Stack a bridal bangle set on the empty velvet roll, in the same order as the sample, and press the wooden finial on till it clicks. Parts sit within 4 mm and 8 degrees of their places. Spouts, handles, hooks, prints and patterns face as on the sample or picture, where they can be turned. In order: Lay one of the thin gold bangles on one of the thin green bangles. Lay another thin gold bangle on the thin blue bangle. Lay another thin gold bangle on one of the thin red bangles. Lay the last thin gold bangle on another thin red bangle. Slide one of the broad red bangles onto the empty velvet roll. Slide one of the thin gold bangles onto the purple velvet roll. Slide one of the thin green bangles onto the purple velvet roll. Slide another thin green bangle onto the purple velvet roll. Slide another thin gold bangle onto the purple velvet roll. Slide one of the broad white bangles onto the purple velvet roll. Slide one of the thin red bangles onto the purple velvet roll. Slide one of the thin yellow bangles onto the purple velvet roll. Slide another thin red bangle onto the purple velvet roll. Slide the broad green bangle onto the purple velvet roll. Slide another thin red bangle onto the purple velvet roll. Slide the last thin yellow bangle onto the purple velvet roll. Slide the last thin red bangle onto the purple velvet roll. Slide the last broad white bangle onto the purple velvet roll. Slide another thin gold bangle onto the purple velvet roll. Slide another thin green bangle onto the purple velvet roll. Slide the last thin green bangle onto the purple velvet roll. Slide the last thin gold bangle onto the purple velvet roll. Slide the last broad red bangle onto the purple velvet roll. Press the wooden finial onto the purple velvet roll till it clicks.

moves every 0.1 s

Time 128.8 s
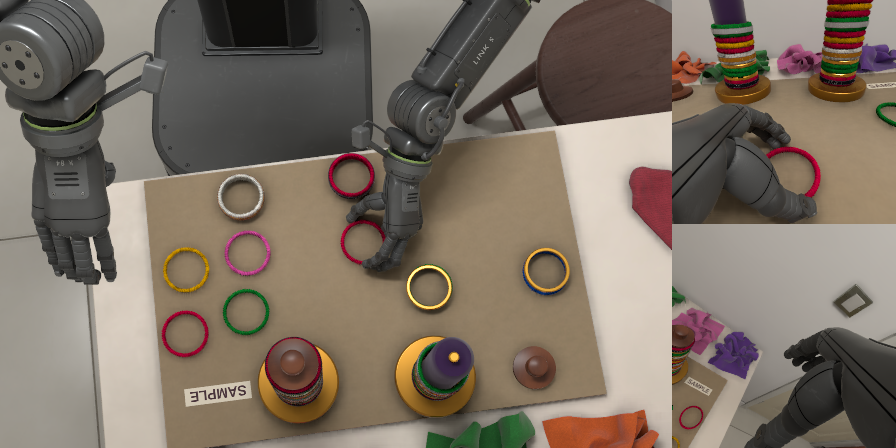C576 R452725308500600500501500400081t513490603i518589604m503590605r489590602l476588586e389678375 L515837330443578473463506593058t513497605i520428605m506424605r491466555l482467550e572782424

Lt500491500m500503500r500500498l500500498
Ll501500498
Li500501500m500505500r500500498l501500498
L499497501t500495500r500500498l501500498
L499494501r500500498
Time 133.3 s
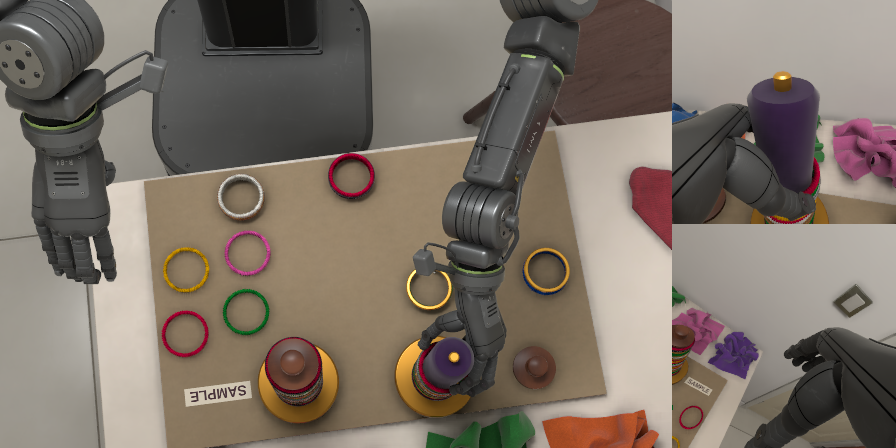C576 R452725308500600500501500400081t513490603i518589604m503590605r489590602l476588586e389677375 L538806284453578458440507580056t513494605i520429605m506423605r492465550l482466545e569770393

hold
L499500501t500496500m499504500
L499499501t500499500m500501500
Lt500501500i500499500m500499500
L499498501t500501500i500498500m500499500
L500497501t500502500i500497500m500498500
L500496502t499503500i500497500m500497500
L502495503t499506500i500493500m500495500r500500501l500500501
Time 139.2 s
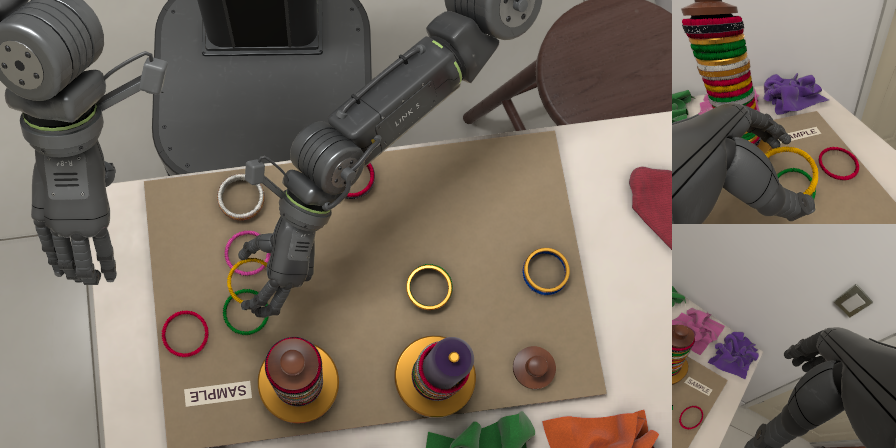C576 R452725308500600500501500400081t513490603i518589604m503590605r489590602l476588586e389678375 L480815312439578484481506598057t513494605i520428606m505423606r492465550l483466545e556782396

L545461485500488500500e523484499
L545459484500488500500e521483497
L544458484500488500500e519483496
L543458483499488500500e518483494
L543458483499488500500e516482493
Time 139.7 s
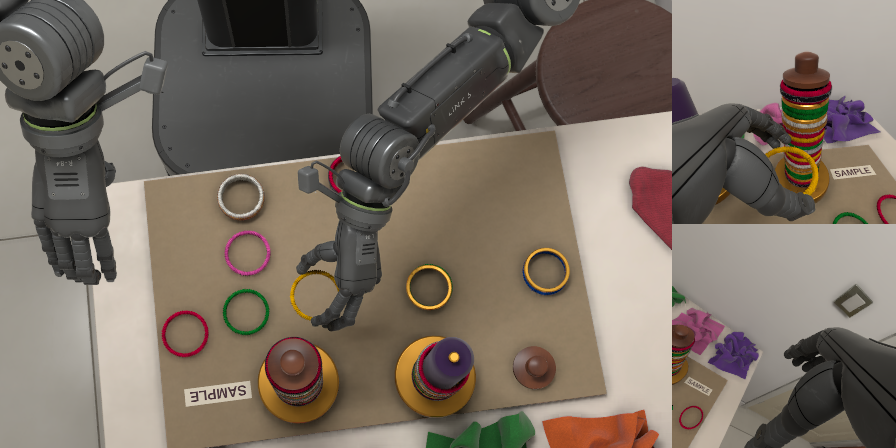C576 R452725308500600500501500400081t513490603i518589604m503590605r489590602l476588586e389678375 L501797304443578473463506593057t513494605i520428606m505423606r492465550l483466545e566775395

L543459482500488500500e514481492
L543460481500488500500e512481491
L544463479500489500500e511481490
L545467477500490499500t501495500l500500499e510481490
L546476476500491499500
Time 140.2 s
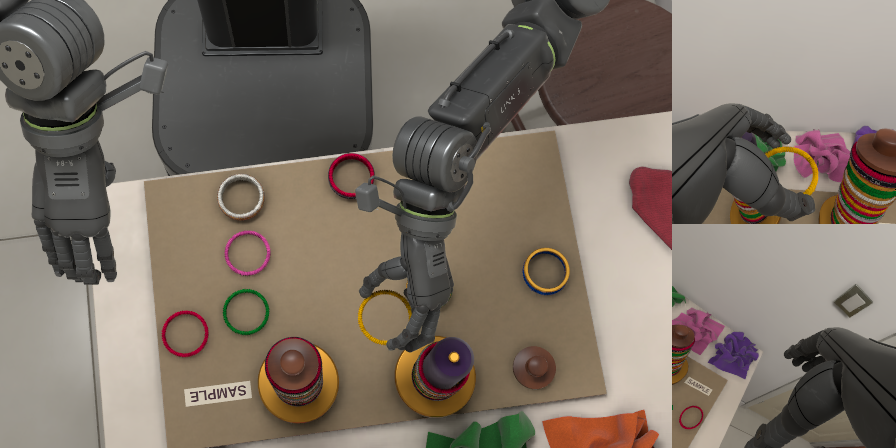C576 R452725308500600500501500400081t513490603i518589604m503590605r489590602l476588586e389678375 L521780294449578463448506585057t513494605i520428606m505423606r492465550l483466545e572766392

L545486476500492500500
L540498478499494500500
L533507482499496500500
L520508490
L509504496
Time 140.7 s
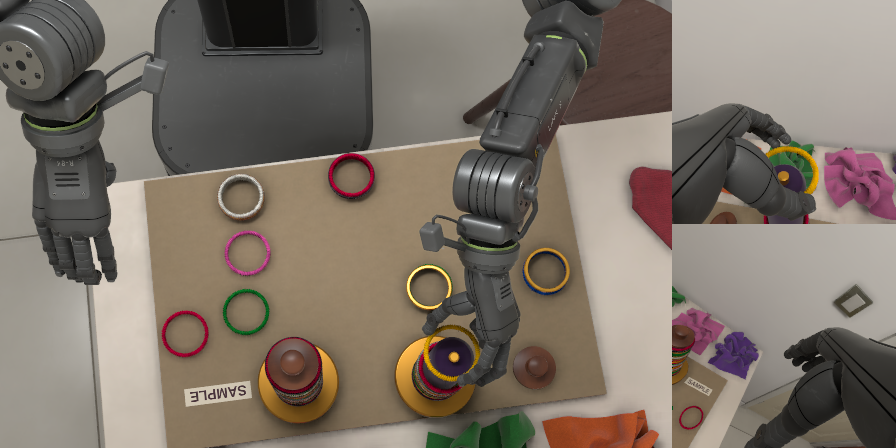C576 R452725308500600500501500400081t513490603i518589604m503590605r489590602l476588586e389678375 L538779284452578459441506580056t514494605i520428606m505423606r492465550l482466545e574763390

L502500500500499499500
L499499501
hold
hold
L498502501
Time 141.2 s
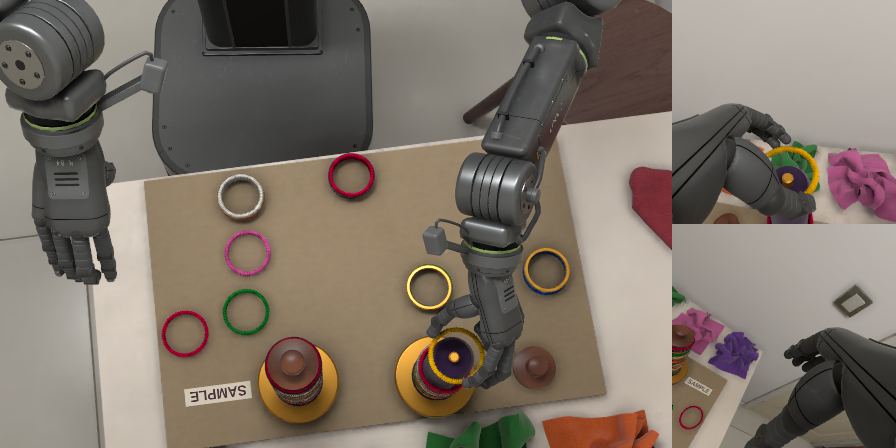C576 R452725308500600500501500400081t513490603i518589604m503590605r489590602l476588586e389678375 L539779284453578459440506580056t514494605i520428606m505423606r492465550l482466545e574763390

L498505501
L498511501
L498517501
L499523501
L499528501
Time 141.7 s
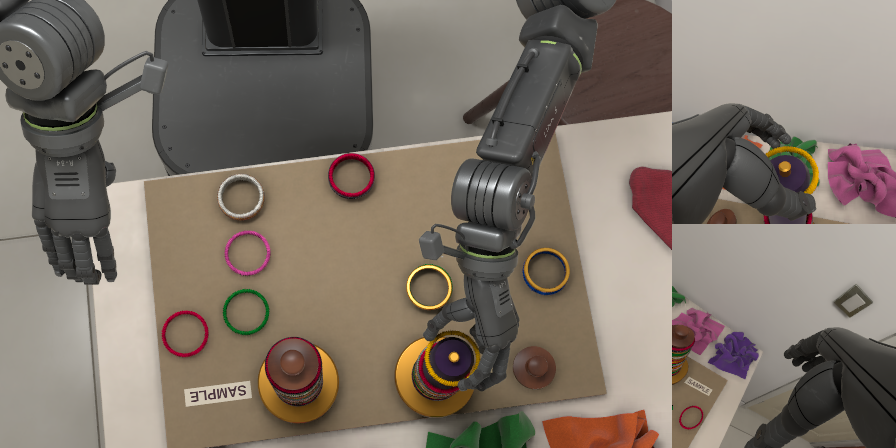C576 R452725308500600500501500400081t513490603i518589604m503590605r489590602l476588586e389678375 L538785284453578459440506580056t514494605i520428606m505423606r492465550l482466545e572765391

L500535501
L499542502e492512504
L499541502
L499534502
L500520501t499495500i500501500
